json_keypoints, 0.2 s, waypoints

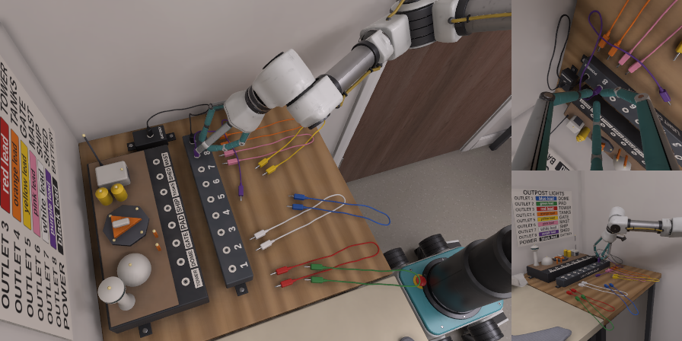R 677 -453 84, 51 -23 -83, -3 96 -28, 18, tips 0 -16 199, 13 7 199, -13 7 199. Base. Camera 756 39 802, -20 -47 -86, -95 32 5
{"arm": {"points": [616.1, -425.5, 183.6, 677.7, -470.7, 89.2, 676.7, -434.4, 78.7], "thumb": [0.0, -15.9, 199.1], "index": [12.7, 7.5, 199.4], "middle": [-13.3, 7.5, 199.0]}, "base": [0.0, 0.0, 0.000]}

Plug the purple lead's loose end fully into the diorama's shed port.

{"arm": {"points": [599.7, -411.2, 226.5, 654.8, -462.9, 131.2, 658.4, -423.9, 120.7], "thumb": [0.0, -17.5, 199.5], "index": [14.2, 8.1, 199.4], "middle": [-14.5, 8.0, 198.9]}, "base": [0.0, 0.1, 0.000]}
